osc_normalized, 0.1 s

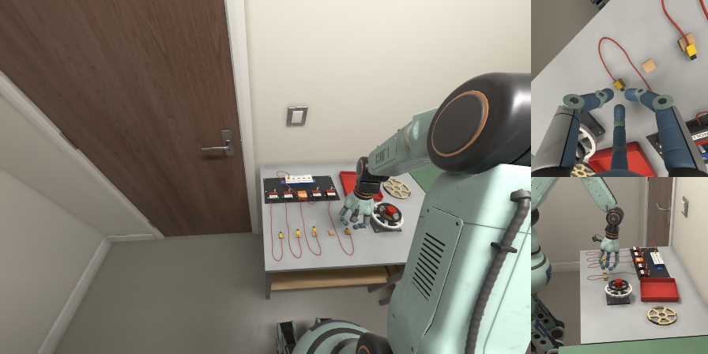R 361 -144 69, -17 -4 -99, 90 41 -17, 20, tips 0 -18 147, 15 9 146, -15 9 146. Base. Camera 51 205 688, 67 -4 -74, -6 -100 0

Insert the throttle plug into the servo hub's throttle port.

[0.003, -0.008, -0.010, 0.002, 0.019, -0.066, 0.72, 0.000, 0.000, 0.000, 0.000, 0.000, 0.000, 0.000, 0.000, 0.000, 0.000, 0.000, 0.000]
